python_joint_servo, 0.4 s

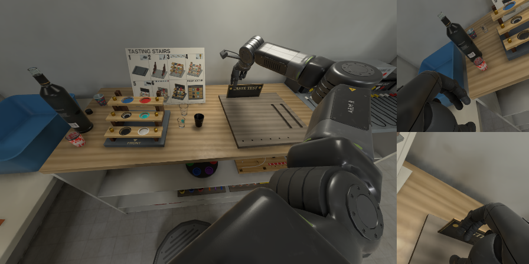R joints 121 73 -119 77 72 -65 49, 518 -592 140, -1 1 -100, 76 -65 -1, 30, tips 15 24 125, 24 69 125, 6 69 125, -10 40 66, -22 39 59. L joints 134 81 -105 127 88 -71 34, 399 296 236, 9 -2 -100, -96 26 -9, 26, tips 15 -26 125, 24 -67 126, 6 -67 125, -10 -40 66, -22 -39 59. Torso joints 287. Base. Head -34 46. Camera 79 -47 496, 54 -39 -74, -57 -82 2
right.servo_j([2.116, 1.270, -2.077, 1.352, 1.252, -1.130, 0.863])
right.gripper.move(0.030)
right.move_thumb(0.015, 0.024, 0.125)
right.move_index(0.024, 0.069, 0.125)
right.move_middle(0.006, 0.069, 0.125)
right.move_ring(-0.010, 0.040, 0.066)
right.move_little(-0.022, 0.039, 0.059)
left.servo_j([2.337, 1.415, -1.835, 2.214, 1.535, -1.236, 0.588])
left.gripper.move(0.026)
left.move_thumb(0.015, -0.026, 0.125)
left.move_index(0.024, -0.067, 0.126)
left.move_middle(0.006, -0.067, 0.125)
left.move_ring(-0.010, -0.040, 0.066)
left.move_little(-0.022, -0.039, 0.059)
torso.move(0.287)
base.move(0.000, 0.000, 0.000)
head.move(-0.601, 0.801)

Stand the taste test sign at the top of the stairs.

right.servo_j([2.014, 1.212, -2.049, 0.871, 1.641, -0.947, 0.179])
right.move_middle(0.006, 0.070, 0.125)
right.move_little(-0.021, 0.040, 0.059)
left.servo_j([2.338, 1.414, -1.834, 2.213, 1.536, -1.238, 0.587])
left.move_index(0.024, -0.067, 0.125)
left.move_little(-0.021, -0.040, 0.059)
head.move(-0.599, 0.800)
